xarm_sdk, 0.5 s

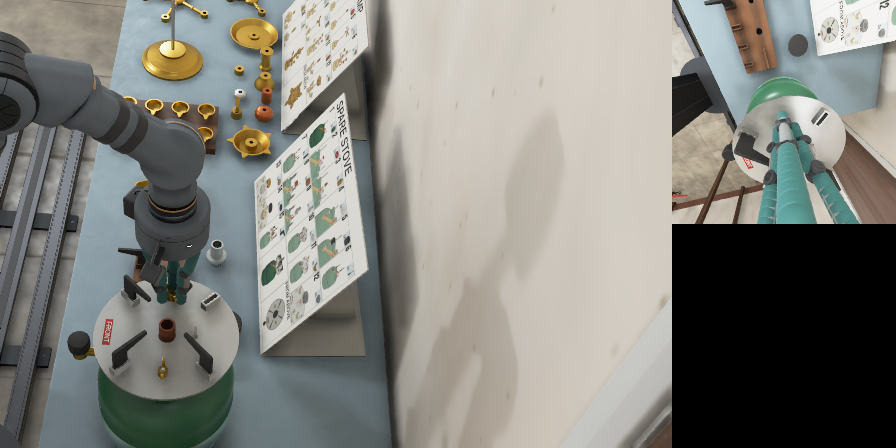R 507 7 279, 0 1 -100, 87 50 1, 16. Camera 568 -783 1391, 13 64 -76, 99 -3 15
arm.set_servo_cartesian([506.7, 6.9, 279.1, 179.7, -0.2, 119.7])
arm.set_gripper_position(106)

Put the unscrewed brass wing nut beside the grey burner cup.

arm.set_servo_cartesian([507.0, 7.4, 282.1, 179.7, 0.0, 135.1])
arm.set_gripper_position(59)
